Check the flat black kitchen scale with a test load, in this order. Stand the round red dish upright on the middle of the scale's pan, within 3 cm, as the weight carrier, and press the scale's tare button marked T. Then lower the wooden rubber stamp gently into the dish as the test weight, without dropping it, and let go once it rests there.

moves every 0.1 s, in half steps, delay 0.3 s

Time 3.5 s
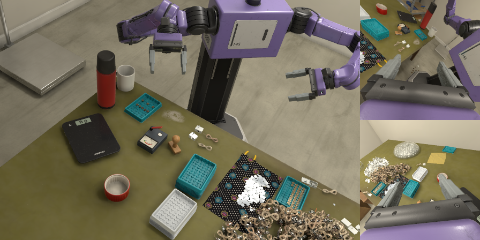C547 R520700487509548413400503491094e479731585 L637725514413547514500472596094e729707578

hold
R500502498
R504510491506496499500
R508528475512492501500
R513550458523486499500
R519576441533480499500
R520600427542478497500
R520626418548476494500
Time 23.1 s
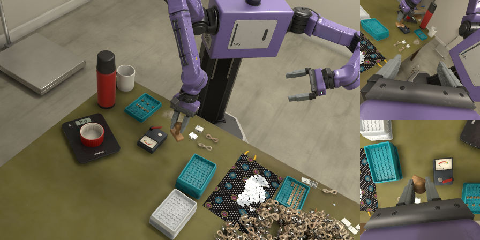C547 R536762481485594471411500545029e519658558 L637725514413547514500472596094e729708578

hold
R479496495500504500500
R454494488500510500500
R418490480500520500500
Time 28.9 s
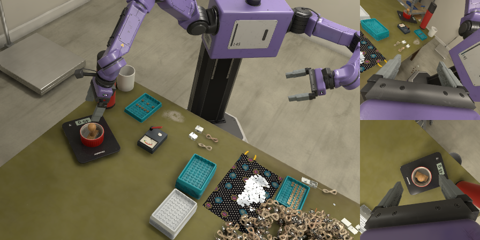C547 R456750483469594489467500594093e501669563 L637725514413547514500472596094e729708578

hold
hold
R500500500
hold
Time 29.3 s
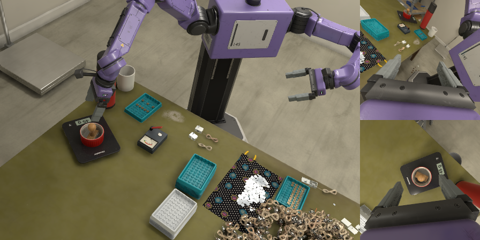C547 R456750483469594489467500594093e501669563 L637725514413547514500472596094e729708578

hold
hold
hold
hold
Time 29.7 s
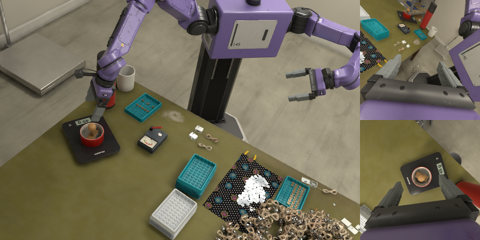C547 R456749483469594489467500594093e501669563 L637725514413547514500472596094e729708578

done
